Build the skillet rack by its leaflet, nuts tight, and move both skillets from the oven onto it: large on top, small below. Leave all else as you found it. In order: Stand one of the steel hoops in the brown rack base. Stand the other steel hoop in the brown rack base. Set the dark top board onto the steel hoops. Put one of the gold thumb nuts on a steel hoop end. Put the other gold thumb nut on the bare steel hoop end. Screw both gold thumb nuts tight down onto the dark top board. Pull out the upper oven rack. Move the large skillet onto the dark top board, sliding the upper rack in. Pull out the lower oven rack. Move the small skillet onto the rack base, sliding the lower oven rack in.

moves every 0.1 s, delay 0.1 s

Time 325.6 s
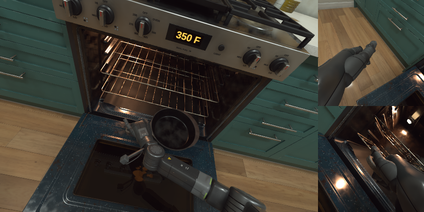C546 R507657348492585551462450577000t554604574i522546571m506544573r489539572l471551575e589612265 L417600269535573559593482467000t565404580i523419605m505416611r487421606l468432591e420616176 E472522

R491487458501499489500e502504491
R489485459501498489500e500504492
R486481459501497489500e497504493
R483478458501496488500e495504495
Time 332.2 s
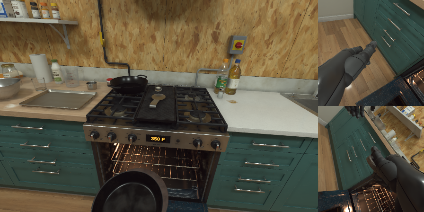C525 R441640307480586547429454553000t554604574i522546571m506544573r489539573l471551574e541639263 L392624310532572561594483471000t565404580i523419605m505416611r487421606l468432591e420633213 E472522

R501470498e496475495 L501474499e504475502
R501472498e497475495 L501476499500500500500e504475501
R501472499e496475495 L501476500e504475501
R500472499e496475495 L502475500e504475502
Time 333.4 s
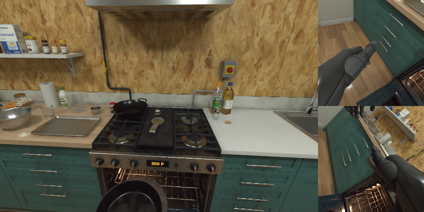C522 R438645314481587546428455554000t554604574i522546571m506544573r489539572l471551574e537641262 L388629318533573560594482471000t565404580i523419605m505416611r487421606l468432591e422635222 E472522

Re496498495 L501495499e503499503
Le501501502
hold
R501493498
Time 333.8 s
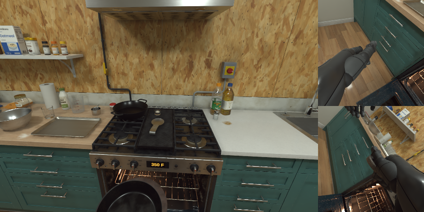C522 R437645314481587546428456554000t554604574i522546571m506544573r489539573l471551574e536640261 L388629318532573560594482471000t565404580i523419605m505416611r487421606l468432591e423635222 E472522

R501493498
hold
E510510
E532533
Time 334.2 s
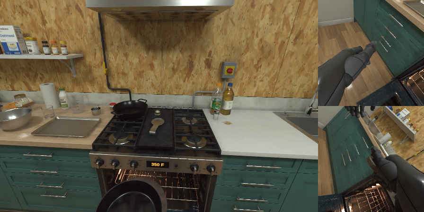C522 R438645315482587546429456554000t554604574i522546571m506544573r489539573l471551574e536640261 L389629319533573560594482471000t565404580i523419605m505416611r487421606l468432591e423635223 E473523

E558559
E570572
E560561
hold
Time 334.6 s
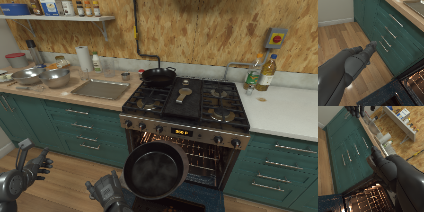C537 R461639329493587549444456570000t554604574i522546571m506544573r489539573l471551574e544634253 L414623346547573551584482449000t565404580i523419605m505416611r487421606l468432591e424629244 E487537

hold
hold
hold
hold
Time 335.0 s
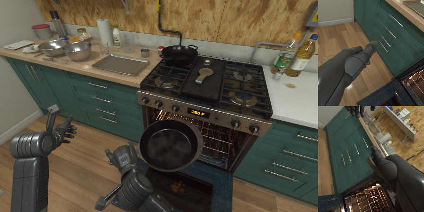C540 R467638332496587550448456573000t554604574i522546571m506544573r489539573l471551574e545633251 L421622351549573548581482444000t565404580i523419605m505416611r487421606l468432591e426628249 E490541

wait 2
B500502502
B502510506
B503521513
B505532519
R494495498502500489500 B506542526
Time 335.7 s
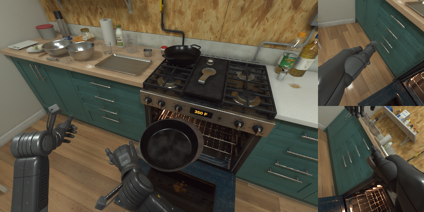C540 R466637332496587550449455573000t554604574i522546571m506544573r489539573l471551574e543633251 L420621351549573548581482444000t565404580i523419605m505416611r487421606l468432591e423628249 E490541

B507550530
B507555534
B508559536
B508560537
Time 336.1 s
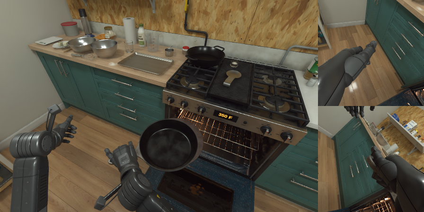C540 R467637332496586550449455573000t554604574i522546571m506544573r489539573l471551574e545633251 L421622351549573548581482444000t565404580i523419605m505416611r487421606l468432591e425628249 E490541

R500495497501500489500 B508558536
B507556535
R501495498501500490500 B507550531
B506543526
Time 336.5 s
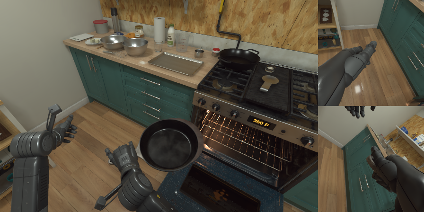C540 R467638332497587550448456574000t554604574i522546571m506544573r489539573l471551574e543633251 L422622351550573548581482444000t565404580i523419605m505416611r487421606l468432591e424628248 E490541

B505535521
B503524515
B502512508
B502505503
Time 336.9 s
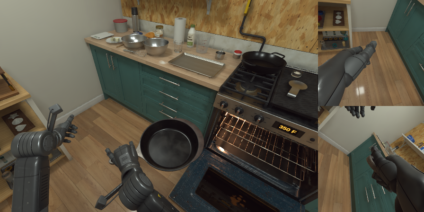C540 R468638332497587549448457574000t555604574i522546571m506544573r489539573l471551574e546633251 L423622351550573548581482444000t565404580i523419605m505416611r487421606l468432591e427628249 E490541

B505504503
B509509506
B515516510
B520523514
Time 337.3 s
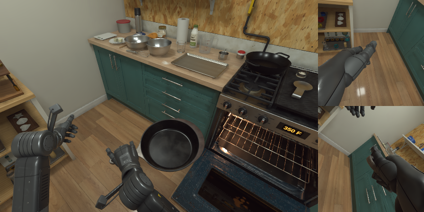C540 R466637333496587549449456574000t554604574i522546571m506544573r489539573l471551574e542633252 L420621351549573548581483444000t565404580i523419605m505416611r487421606l468432591e423628250 E490541

B524528518
B528532521
B532536523
B535540525
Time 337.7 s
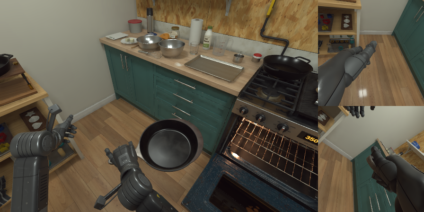C540 R467637332496587549449456574000t554604574i522546571m506544573r489539572l471551574e544633252 L421622351549573548581482444000t565404580i523419605m505416611r487421606l468432591e425628249 E490541

B539545529
B541547531
B543550532
B545553533
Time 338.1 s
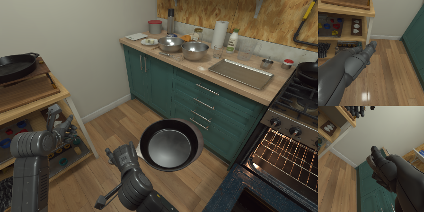C540 R467638332496587549449456574000t554604574i522546571m506544573r489539573l471551574e544633251 L421621351549573548581482444000t565404580i523419605m505416611r487421606l468432591e425628249 E490541

B546554534
B548555535
B549556536
B547555535
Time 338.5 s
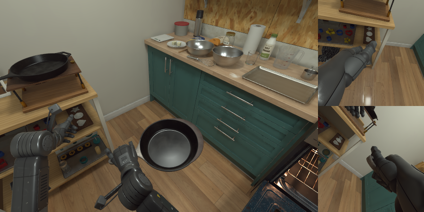C540 R467637332496587549449456574000t554604574i522546571m506544573r489539572l471551574e541633254 L421621351549573548581482444000t565404580i523419605m505416611r487421606l468432591e422628250 E490541

B547555535
B546554534
B545552533
R501495498 B542549531
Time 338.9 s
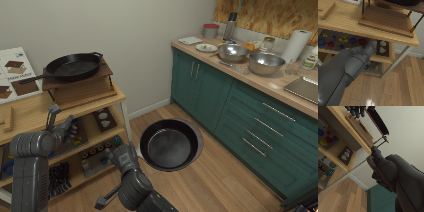C540 R467637332497587549448456574000t554604574i522546571m506544573r489539573l471551574e541633253 L421621351549573548581482444000t565404580i523419605m505416611r487421606l468432591e422628250 E490541

B540546530
B537542528
B534538525
B530534522
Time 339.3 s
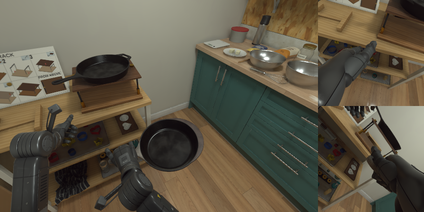C540 R468638332497587549448456574000t554604574i522546571m506544573r489539573l471551574e543633252 L422622351549573548581482444000t565404580i523419605m505416611r487421606l468432591e424628249 E490541

B526530519
B522525516
B518520512
B512513508
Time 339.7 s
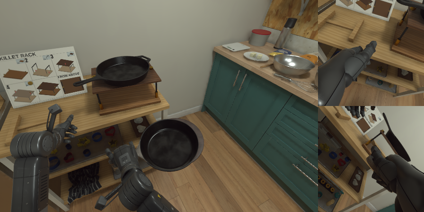C540 R468638332497587549448457574000t554604574i522546571m506544573r489539573l471551574e545633251 L422622351550573548581482444000t565404580i523419605m505416611r487421606l468432591e425628249 E490541

B507508505
hold
hold
hold
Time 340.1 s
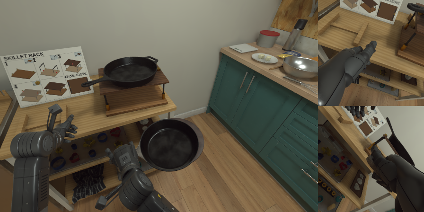C540 R468637332497587549448457574000t554604574i522546571m506544573r489539573l471551574e545633251 L422621351549573548581482444000t565404580i523419605m505416611r487421606l468432591e426628249 E490541

R500495499503500490500
hold
hold
hold
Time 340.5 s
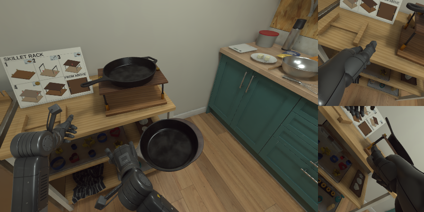C540 R467637332497587550449456574000t554604574i522546571m506544573r489539573l471551574e545633251 L421622351549573548581482444000t565404580i523419605m505416611r487421606l468432591e426628249 E490541

hold
R501494497
B505502502
B516507505
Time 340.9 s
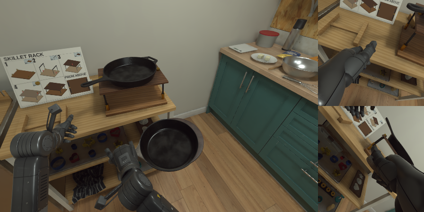C540 R467637332497587550449456574000t554604574i522546571m506544573r489539573l471551574e544633252 L421621351549573548581482444000t565404580i523419605m505416611r487421606l468432591e425628250 E490541

B531513510
B543518514
B551521517
B553522517
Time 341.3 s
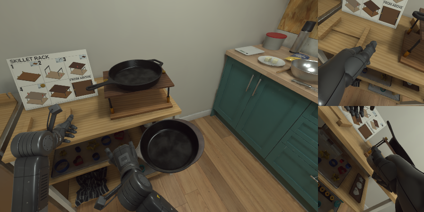C540 R467637333497587550449455574000t554604574i522546571m506543573r489539572l471551574e544633252 L421622352549573548581482444000t565404580i523419605m505416611r487421606l468432591e425628250 E490541

R500495498501499490500 B551521516
R502494496 B541518514
B530513510
Rl500498498 B515506505
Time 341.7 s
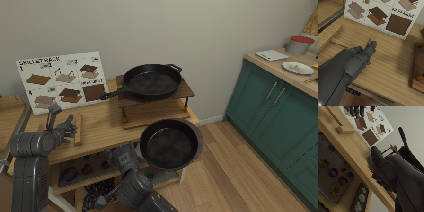C541 R468638331496587549448457574000t555603574i522546571m506544573r489539573l471551575e545633250 L422622350550573547581481444000t565404580i523419605m505416611r487421606l468432591e426628248 E490541

hold
R504494496502501490500
hold
hold
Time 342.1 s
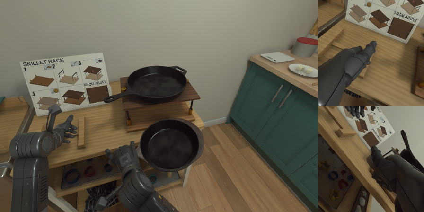C540 R467637332496587549449456574000t554604574i522546571m506543573r489539572l471551574e544633252 L421621351549573548581482444000t565404580i523419605m505416611r487421606l468432591e425628250 E490541

hold
hold
hold
R502494498503500490500
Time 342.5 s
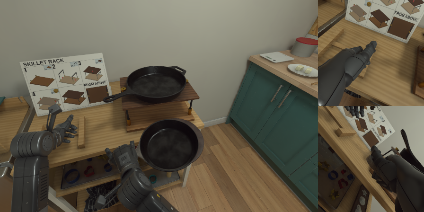C540 R467637332497587549449457574000t554604574i522546571m506544573r489539572l471551574e544633251 L421622351549573548581482444000t565404580i523419605m505416611r487421606l468432591e426628249 E490541

hold
R501495498
R502494497501499490500
R508494492501493491500e520502508
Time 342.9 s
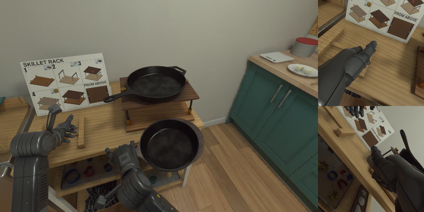C540 R467637332496587549449456574000t554604574i522546571m506544573r489539573l471551574e544633251 L421622351549573548581482444000t565404580i523419605m505416611r487421606l468432591e425628249 E490541

R515494487501488491500e538503512
R519495485500485491500e544501513
R519495485500485491500e543499513
R518494484500485490500e542497513
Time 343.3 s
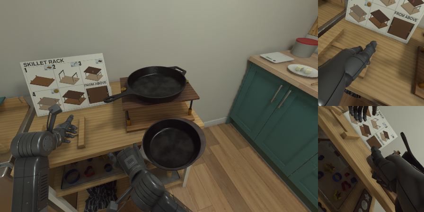C540 R473637327486588546437456564000t554604574i522546571m506544573r489539572l471551574e560633255 L421622351549573548581482444000t565404580i523419605m505416611r487421606l468432591e425628249 E490541

R517494484501484490500e543495515
R516494485501484491500e543493516
R517495485501485491500e543490517
R517494485502485491500e543487518
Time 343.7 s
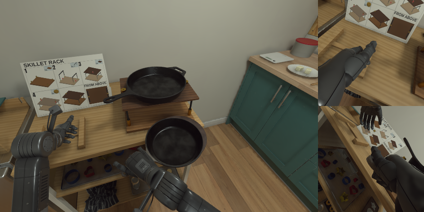C540 R479638320476589538425458551000t554604574i522546571m506544573r489539573l471551574e578629260 L421622351549573548581482444000t565404580i523419605m505416611r487421606l468432591e425628249 E490541

R517494485503485491500e543484518 Le499504503
R517494485503484491500e542482519
R517495485503484491500e540478519 Le499504503
R516493486504484492500e539474519
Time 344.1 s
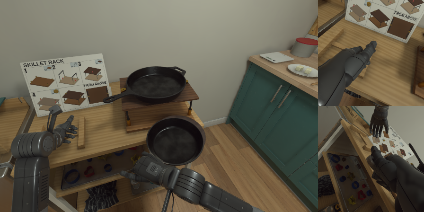C540 R486637314468590529416459535000t555604574i522546571m506544573r489539573l471551574e594620267 L421622351549573548581482444000t565404580i523419605m505416611r487421606l468432591e425628249 E490541

R516494486504484492500e536472519 Le499504503
R516493486505484492500e534469519
R516495487505485492500e531468519 Le499504503
R514494490505485493500e527465521
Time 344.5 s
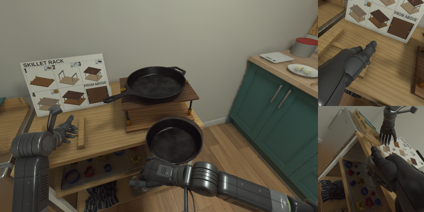C540 R492637308463591517410460518000t555604574i522546571m506544573r489539573l471551574e607607276 L421622351549573548581482444000t565404580i523419605m505416611r487421606l468432591e425628249 E490541

R511495498506486494500e520468523 Le499504503
R503495514508490495500e508477523
R496496529e497489523
R491495538e491493523
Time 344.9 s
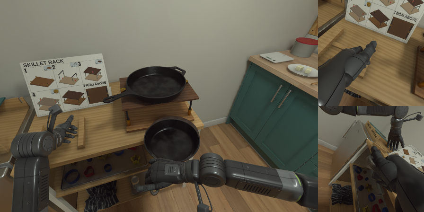C540 R494638312461592510408461508000t555604574i522546571m506544573r489539573l471551574e609596286 L421622351549573548581482444000t565404580i523419605m505416611r487421606l468432591e425628249 E490541

R491496540e489496522
R491496540e488496520
R491495539e489496518
R492496539e487498516
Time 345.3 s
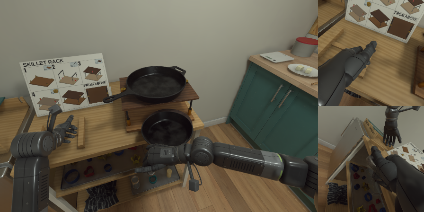C540 R491638326462592510408461508000t555603574i522546571m506544573r489539573l471551574e603594295 L421622351549573548581482444000t565404580i523419605m505416611r487421606l468432591e425628249 E490541

R492496539510499495500e485502513
R492497538e484504510
R493497538e483504509
R494498535e485502509
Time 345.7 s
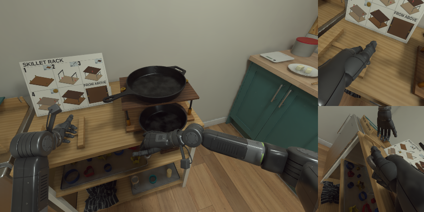C540 R487639341462592509408461508000t555603574i522546571m506544573r489539573l471551574e594596300 L421621351549573548581482444000t565404580i523419605m505416611r487421606l468432591e425628249 E490541

R495497532e486501508
R495497529e487500507
R495497528e486499507
R495498529e486497508
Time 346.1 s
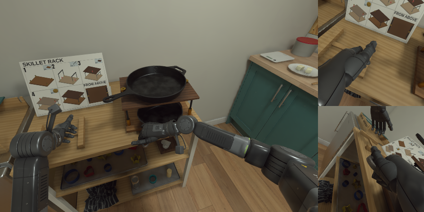C540 R484640355462592509408461507000t555603574i522546571m506544573r489539573l471551574e585599303 L421621351549573548581482444000t565404580i523419605m505416611r487421606l468432591e425628248 E490541

R495499529e484496509
R495499529e484496508
R495499528e483495508
R495499525e483495508
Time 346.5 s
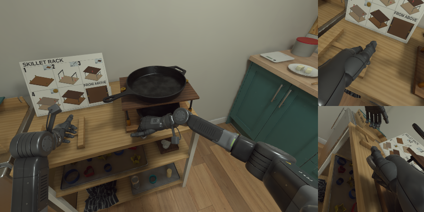C540 R481643366462592509408461507000t555603574i522546571m506544573r489539573l471551574e575599307 L421621350549573548581482444000t565404580i523419605m505416611r487421606l468432591e425628248 E490541

R496500521e486496506
R498503513e492498502
R500505505509500496500e497500500
R501503501507500497500e501500499
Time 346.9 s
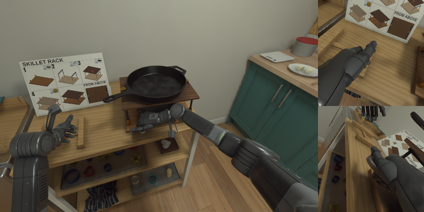C540 R480646371462592509408461507000t555603574i522546571m506544573r489539572l471551574e568600308 L421621350549573548581482444000t565404580i523419605m505416611r487421606l468432591e426628248 E490541

R502501499506500499500e502500501
R501499499504501499500l500498498e501500500
R500499498502501498500e499499501
R500499498500500498500l500498498e498498503
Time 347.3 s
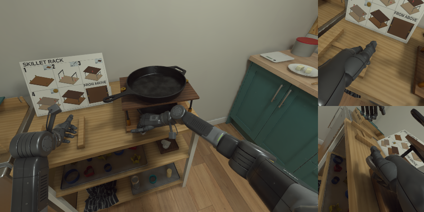C540 R479647371459591507410458509000t556602575i522546571m506544571r489540570l471551573e567601308 L421622351549573548581482444000t565404580i523419605m505416611r487421606l468432591e425628248 E490541

R501499498500500498500e498498503
Rm500504493e499497503
Ri500500496e500497503
Rr499505493l500499498e501497503
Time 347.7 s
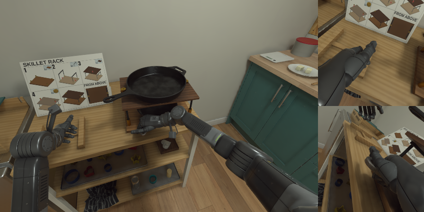C540 R480649371458591502410458512000t558601575i522546570m506544569r489541568l471550572e566601308 L421622351549573548581482444000t565404580i523419605m505416611r487421606l468432591e426628248 E490541

Rm500503494e501497503
hold
hold
Rt504496503m500501495r500503494
R499500500502500505500i500501501m500503499r500504498l500500501
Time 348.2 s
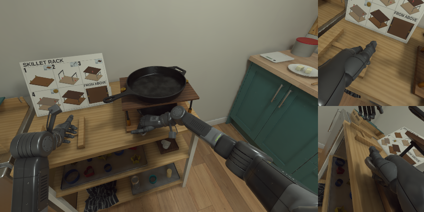C540 R479649371458591501410458512000t558601575i522546569m506544569r488541567l471550572e566601308 L421622351549573548581482444000t565404580i523419605m505416611r487421606l468432591e426628248 E490541

Ri500508518m499509521r500509516l499506510
R501500499i500522530m499528537r499527535l498515518
Rt504496503i501534531m501533537r498532535l498514514
Rt503498502i501529519m502529522r498529522l499510507
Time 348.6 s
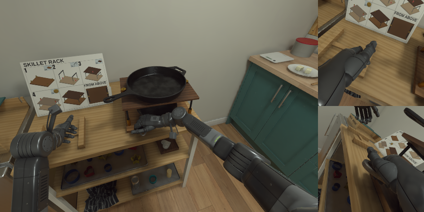C540 R479648372453588503412453512000t563597579i522570602m506571607r487567602l469563588e564602308 L421622351549573548581482444000t565404580i523419605m505416611r487421606l468432591e426628249 E490541

Ri501516506m499514507r499515507l499507504
Ri500505501m499509503r500507502
hold
R500497498t501499500
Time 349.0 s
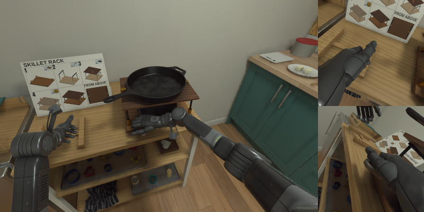C540 R479648372454589503412454511000t564596580i523580604m505583611r487578606l468568591e565602308 L421622351549573548581482444000t565404580i523419605m505416611r487421606l468432591e426628249 E490541

R499491497m500502500
R497486496t501499500
R496483494t499500500
R495485486t499500500
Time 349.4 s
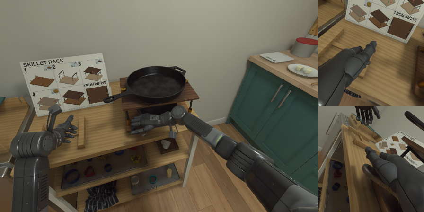C540 R478644370454589503412454511000t565595580i523580604m505584611r487578606l468568591e567602308 L421622351549573548581482444000t565404580i523419605m505416611r487421606l468432591e426628249 E490541

R493489475
R491491466
R490490463e521501493
R491487464
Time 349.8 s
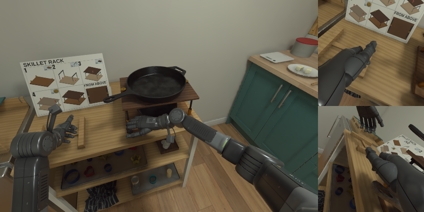C540 R474639357454589503412454511000t564595580i523580604m505584611r487578606l468568591e575603305 L421622351549573548581482444000t565404580i523419605m505416611r487421606l468432591e426628249 E490541

R492484465
R493482466
R493482467
R496481466
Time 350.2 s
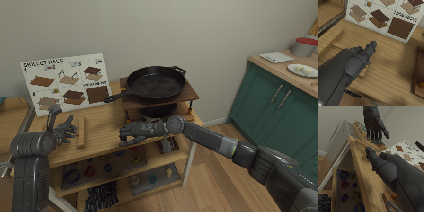C540 R471633343454589503412454511000t564595580i523580604m505584611r487578606l468568591e582601304 L421622351549573548581482444000t565404580i523419605m505416611r487421606l468432591e426628249 E490541

R501478463
R505478463
R507479467
R505485477
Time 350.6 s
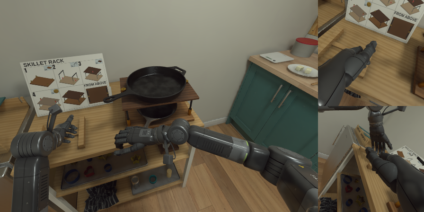C540 R472625331454589503412454511000t564595580i523580604m505584611r487578606l468568591e589598302 L421622351549573548581482444000t565404580i523419605m505416611r487421606l468432591e425628249 E490541

R503492489
hold
hold
hold
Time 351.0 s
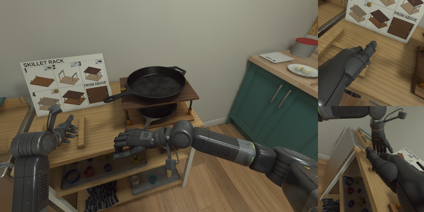C540 R473624328454589503412454512000t564595580i523580604m505584611r487578606l468568591e590598302 L421622351549573548581482444000t565404580i523419605m505416611r487421606l468432591e426628249 E490541

hold
R500499499
R499498498
hold
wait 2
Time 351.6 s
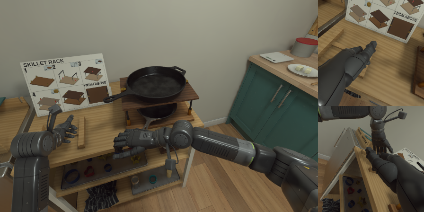C540 R473623328454589503412454511000t564595580i523580604m505584611r487578606l468568591e590598302 L421622351549573548581482444000t565404580i523419605m505416611r487421606l468432591e425628249 E490541

hold
hold
hold
hold
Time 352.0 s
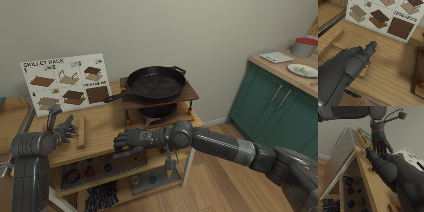C540 R473623328454589503412454511000t564595580i523580604m505584611r487578606l468568591e590598302 L421622351549573548581482444000t565404580i523419605m505416611r487421606l468432591e425628249 E490541

hold
hold
hold
hold
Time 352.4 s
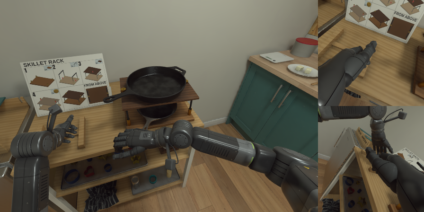C540 R473623328454589503412454511000t564595580i523580604m505584611r487578606l468568591e590598302 L421622351549573548581482444000t565404580i523419605m505416611r487421606l468432591e425628249 E490541

done
